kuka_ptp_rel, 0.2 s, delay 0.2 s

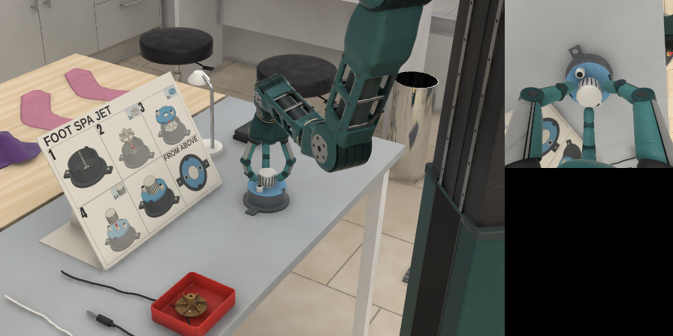R joints 73 11 85 -17 -59 -153, 183 -417 80, 1 0 -100, 10 99 0, 51, tips 0 -34 152, 29 17 152, -29 17 152. Torso joints 811. Base. Camera 441 981 899, -14 -86 -50, -99 15 2

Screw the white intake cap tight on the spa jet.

GRIP(37.9)
SET_thumb({thumb_x 0.0, thumb_y 3.5, thumb_z 0.0})
SET_index({index_x -2.3, index_y -1.3, index_z 0.0})
SET_middle({middle_x 2.2, middle_y -1.3, middle_z 0.0})
